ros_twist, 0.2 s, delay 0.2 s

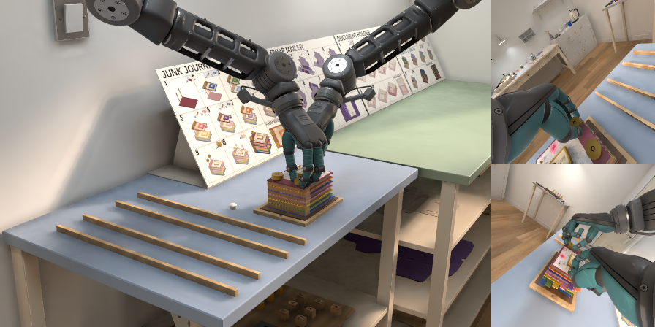R 182 -133 78, -5 15 -99, -26 95 16, 0, tips 33 78 95, 29 110 122, 5 40 64, -10 38 59. L 105 -15 88, 0 1 -100, 100 -1 0, 15, tips 16 -31 124, 24 -61 126, 5 -61 125, -11 -43 56. Base. Camera -704 787 496, 74 -60 -32, -63 -78 0

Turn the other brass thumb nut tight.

right_twist: {linear: {x: 0.000, y: 0.000, z: 0.000}, angular: {x: 0.00, y: 0.00, z: 0.00}}
right_gripper: {position: 0.000}
right_thumb: {thumb_x: 0.000, thumb_y: 0.000, thumb_z: 0.000}
right_index: {index_x: 0.000, index_y: 0.000, index_z: 0.000}
right_middle: {middle_x: 0.000, middle_y: 0.000, middle_z: 0.000}
right_ring: {ring_x: 0.000, ring_y: 0.000, ring_z: 0.000}
left_twist: {linear: {x: 0.000, y: -0.001, z: 0.002}, angular: {x: -0.01, y: 0.00, z: 1.28}}
left_gripper: {position: 0.028}
left_thumb: {thumb_x: -0.004, thumb_y: 0.032, thumb_z: 0.002}
left_index: {index_x: 0.002, index_y: -0.037, index_z: 0.002}
left_middle: {middle_x: -0.001, middle_y: -0.029, middle_z: 0.002}
left_ring: {ring_x: 0.000, ring_y: 0.005, ring_z: 0.010}
cmd_vel: {linear: {x: 0.000, y: 0.000}, angular: {z: 0.00}}
